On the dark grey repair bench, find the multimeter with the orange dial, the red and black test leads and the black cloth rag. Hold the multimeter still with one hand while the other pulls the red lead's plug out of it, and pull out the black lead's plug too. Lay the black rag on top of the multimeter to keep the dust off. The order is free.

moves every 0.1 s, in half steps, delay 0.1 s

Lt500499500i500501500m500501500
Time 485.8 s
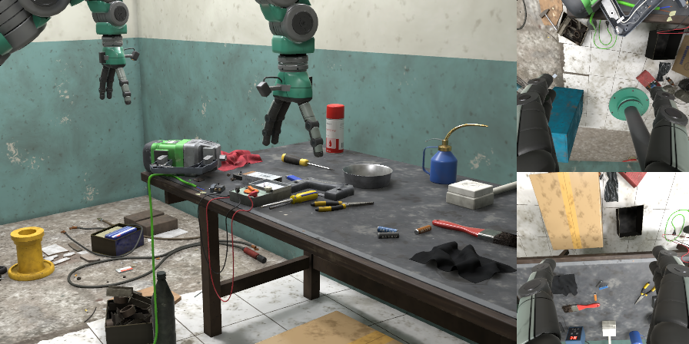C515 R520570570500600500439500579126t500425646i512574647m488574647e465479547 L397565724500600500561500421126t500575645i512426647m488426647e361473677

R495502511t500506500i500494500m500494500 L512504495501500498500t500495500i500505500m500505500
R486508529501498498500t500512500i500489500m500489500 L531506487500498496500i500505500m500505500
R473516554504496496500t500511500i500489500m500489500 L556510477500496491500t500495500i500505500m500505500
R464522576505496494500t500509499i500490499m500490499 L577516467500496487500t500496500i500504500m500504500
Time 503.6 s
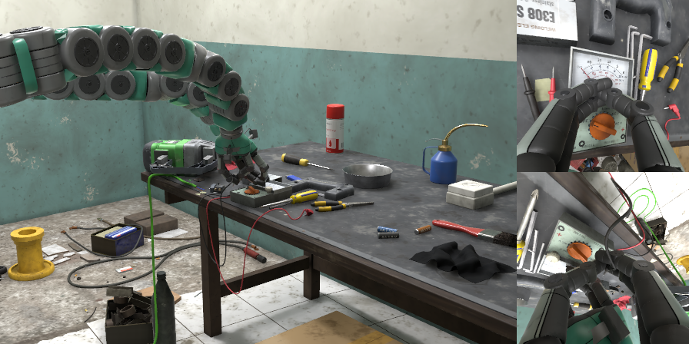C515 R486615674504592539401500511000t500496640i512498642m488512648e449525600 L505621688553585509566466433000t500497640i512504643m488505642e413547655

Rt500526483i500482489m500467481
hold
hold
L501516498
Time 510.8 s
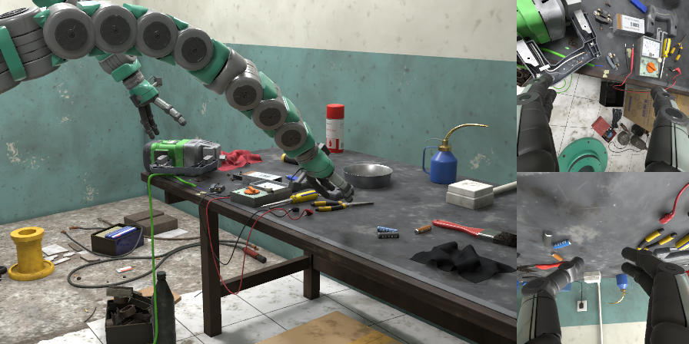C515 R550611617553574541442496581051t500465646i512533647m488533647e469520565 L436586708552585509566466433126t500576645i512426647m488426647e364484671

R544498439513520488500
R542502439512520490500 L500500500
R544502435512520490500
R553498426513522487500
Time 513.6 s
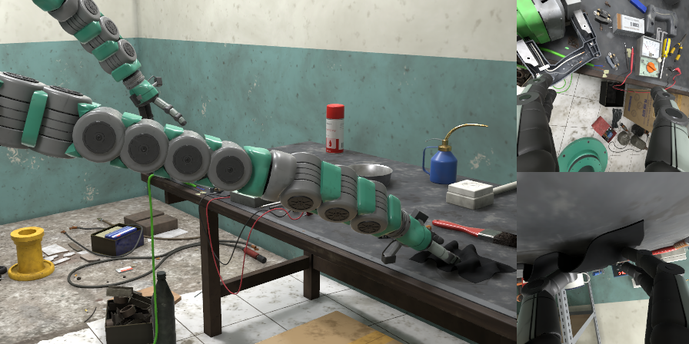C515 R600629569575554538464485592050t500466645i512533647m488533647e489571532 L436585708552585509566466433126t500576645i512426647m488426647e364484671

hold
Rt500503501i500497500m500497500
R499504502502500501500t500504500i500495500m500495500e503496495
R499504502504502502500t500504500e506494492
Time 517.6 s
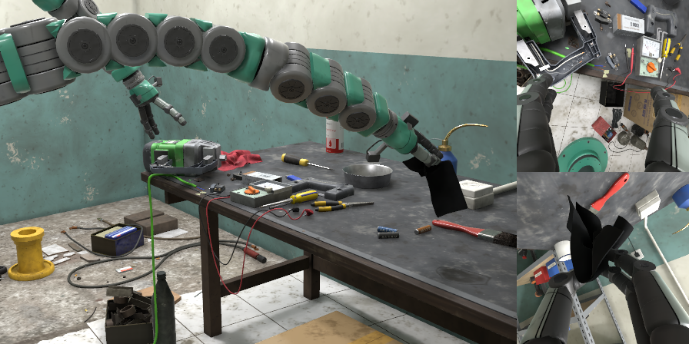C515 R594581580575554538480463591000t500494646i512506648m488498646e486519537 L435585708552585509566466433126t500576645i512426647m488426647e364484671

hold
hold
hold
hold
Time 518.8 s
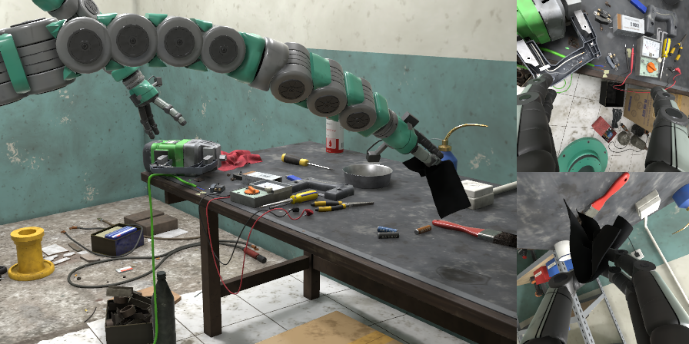C515 R594581580575554538480463591000t500494646i512506648m488498646e486519537 L435585708552585509566466433126t500576645i512426647m488426647e364484671

hold
hold
hold
hold
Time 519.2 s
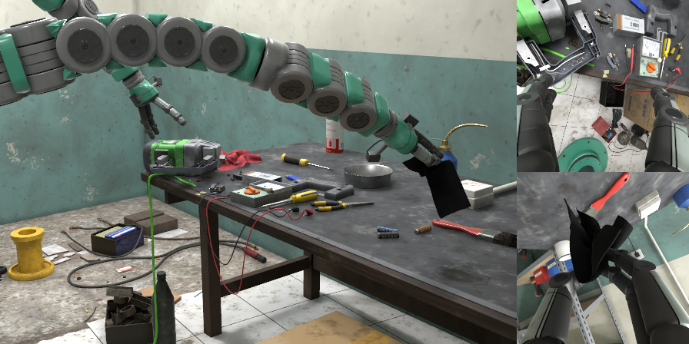C515 R594581580575554538480463591000t500494646i512506648m488498646e486519537 L435585708552585509566466433126t500576645i512426647m488426647e364484671

hold
hold
R486500520497498501500
R470500541496494500500
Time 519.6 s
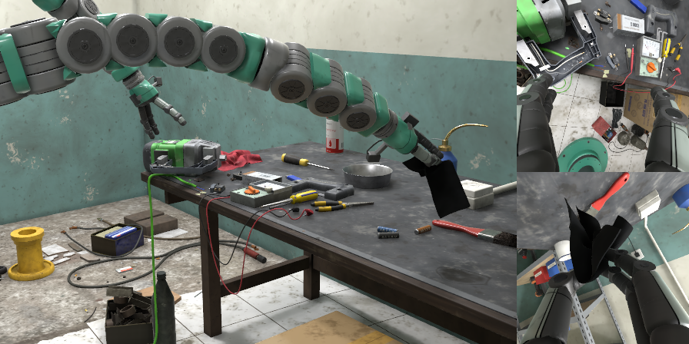C515 R594581580575554538480464591000t500494646i512506648m488498646e485519538 L435585708552585509566466433126t500576645i512426647m488426647e364484671

R452500568492492498500
R441502580490490497500
R431504595490488497500t500521488i500479490m500487493
R433504592488490496500t500520489i500481490m500488493
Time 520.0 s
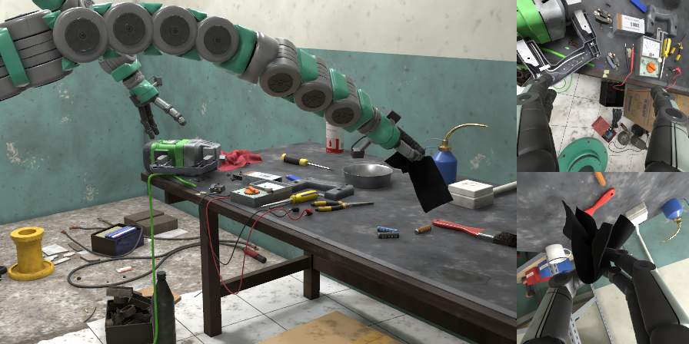C515 R585581593573555540475468591000t500494646i512506648m488498646e481515545 L435585708552585509566466433126t500576645i512426647m488426647e364484671

R430506594487490498500
R430504594487490498500t500521488i500479490m500487493
R435500588490490497500i500480490 L500500500
R436502586490490497500t500524485i500477488m500485491
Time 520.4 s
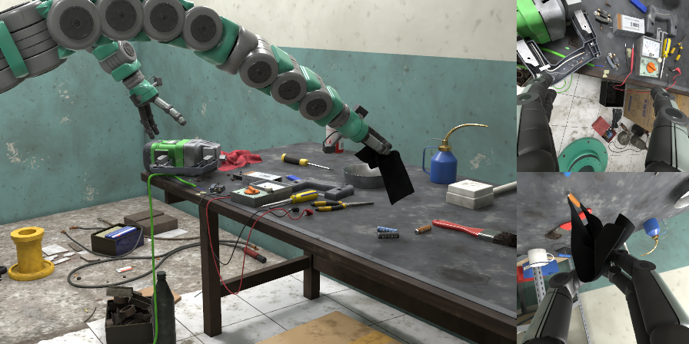C515 R570581614571557541466477591000t500494646i512506648m488498646e470510562 L436585708552585509566466433126t500576645i512426647m488426647e364484671

R436506586489490499500t500521488i500480490m500487493 L500500500
R433508592487490498500e452502568 L500500500
R437506589487490498500t500519489i500481490m500489493
R436502591488490496500
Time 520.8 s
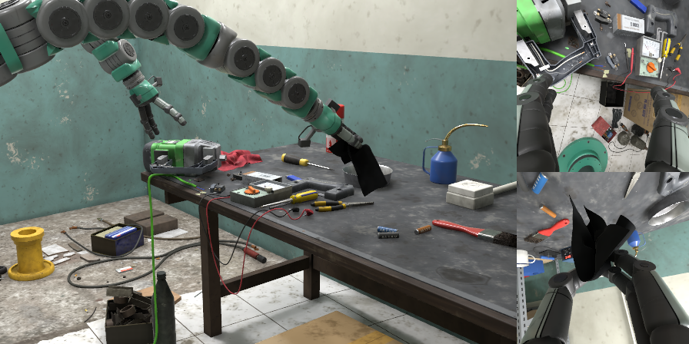C515 R558582630569559542460483590000t500494646i512506648m488498646e463510572 L436585708552585509566466433126t500576645i512426647m488426647e364484671

R436502591488490496500i500481491 L500500500
R434504590488490496500t500520488m500488493
R434508585490492497500t500519489m500488494 L500500500
R431512584492492498500
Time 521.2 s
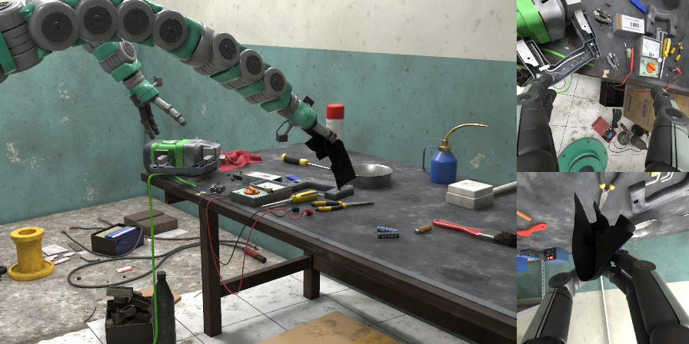C515 R545583649568561542453492588000t500494646i512506648m488498645e452511586 L436586708552585509566466433126t500576645i512426647m488426647e364484671

R432522573494494499500 L500500500
R433530562496498498500 L501500498
R439532550
R451528534t500521488i500480490m500487493
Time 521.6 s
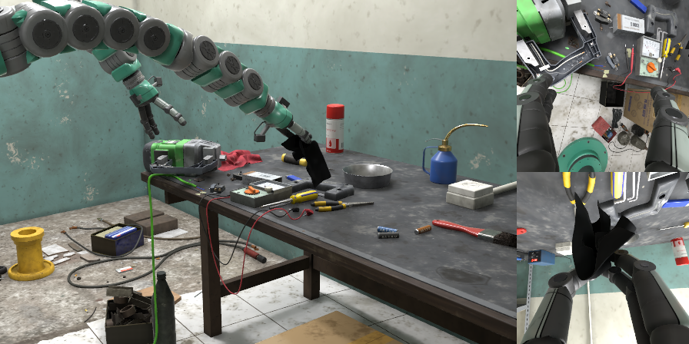C515 R530587664566562542449496586000t500494646i512506648m488498646e441516598 L435586708552585509566466433126t500576645i512426647m488426647e364484671

R470520519t500519489i500481490m500488493 L500500500
Ri500481491
L500500500
hold
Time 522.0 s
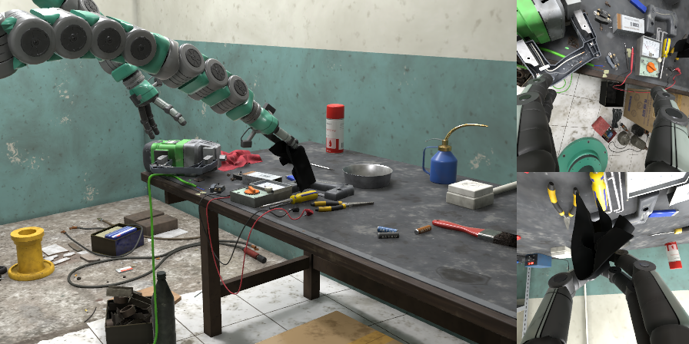C515 R523591669567561542449496586000t500494646i512506648m488498646e434520602 L435585708552585509566466433126t500576645i512426647m488426647e364484671

hold
hold
L500500500
hold
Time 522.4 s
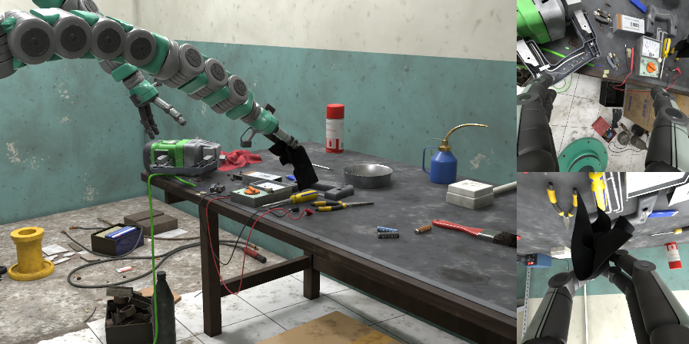C515 R523591669567561542449496586000t500494646i512506648m488498646e434520603 L435585708552585509566466433126t500576645i512426647m488426647e364484671

hold
hold
hold
hold
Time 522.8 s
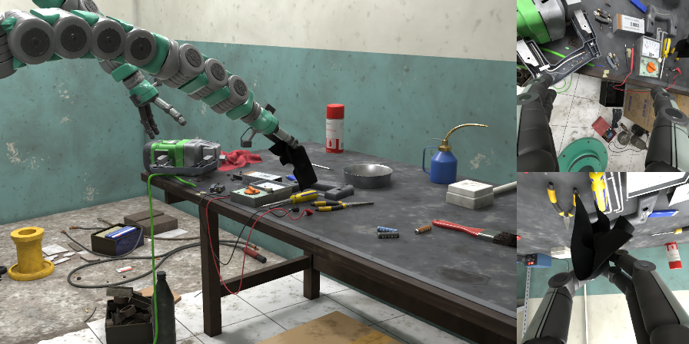C515 R523591669567561542449496586000t500494646i512506648m488498646e434520602 L435585708552585509566466433126t500576645i512426647m488426647e364484671

hold
hold
hold
hold
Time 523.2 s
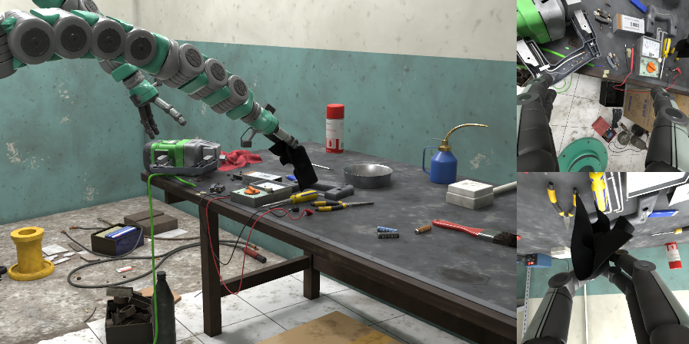C515 R523591669567561542449496586000t500494646i512506648m488498646e434520602 L435585708552585509566466433126t500576645i512426647m488426647e364484671

hold
hold
hold
hold
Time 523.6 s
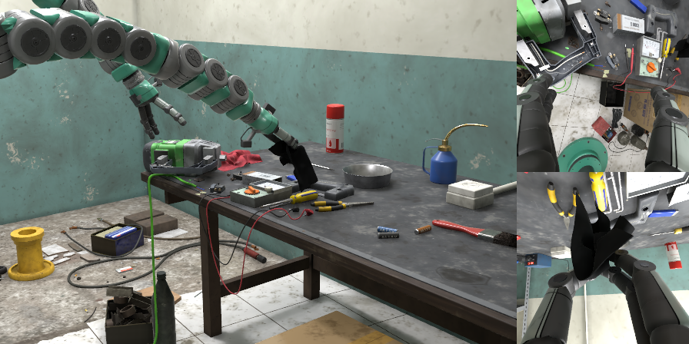C515 R523591669567561542449496586000t500494646i512506648m488498646e434520602 L435585708552585509566466433126t500576645i512426647m488426647e364484671

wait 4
R487514507
R473530513
R462540521
R460544525
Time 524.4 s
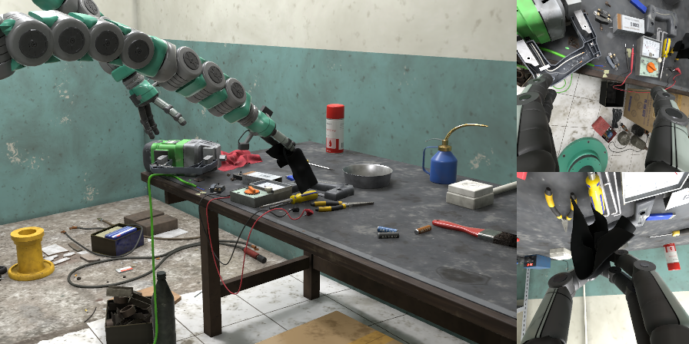C515 R520595671567562542449496586000t500494646i512506648m488498646e430524605 L435585708552585509566466433126t500576645i512426647m488426647e364484671

R458546530
R459546528
R461542527
R458538530
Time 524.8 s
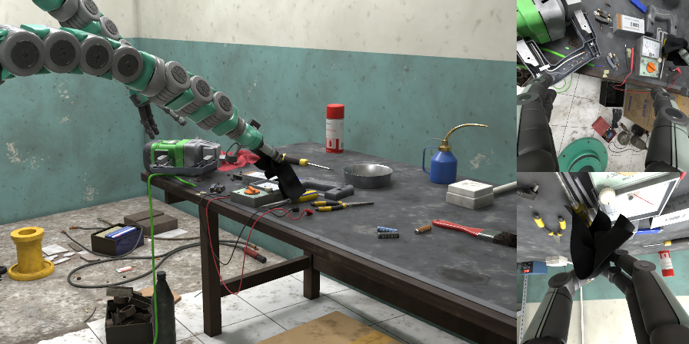C515 R511604677567562542449496586000t500494646i512506648m488498646e422533611 L435585708552585509566466433126t500576645i512426647m488426647e364484671

R456536529
R456536529
R459534528
R459530528
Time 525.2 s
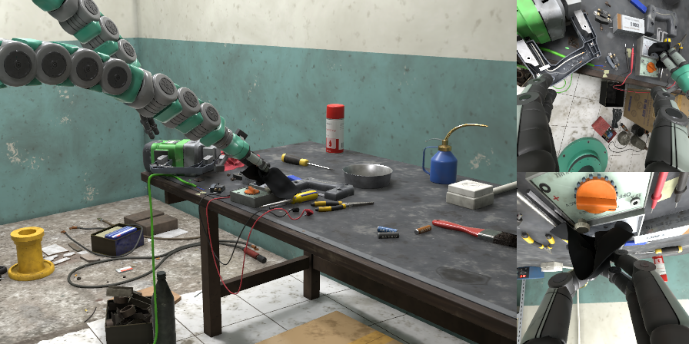C515 R504611682567562542449496586000t500494646i512506648m488498646e416539614 L435585708552585509566466433126t500576645i512426647m488426647e364484671

R462524526
R471522521e470530514
R482514513e482522509
Re492508503
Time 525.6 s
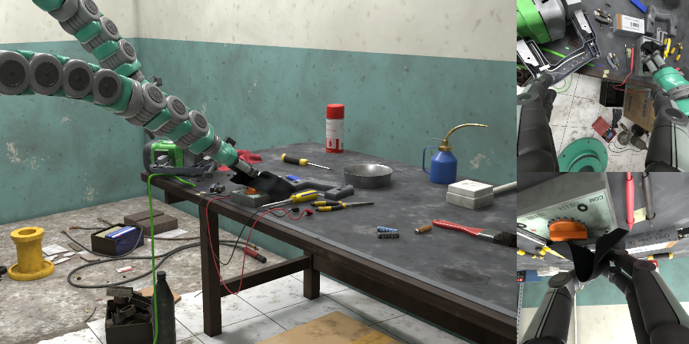C515 R496616687567562542449496586000t500494646i512506648m488498646e409545618 L435585708552585509566466433126t500576645i512426647m488426647e364484671

hold
hold
hold
hold
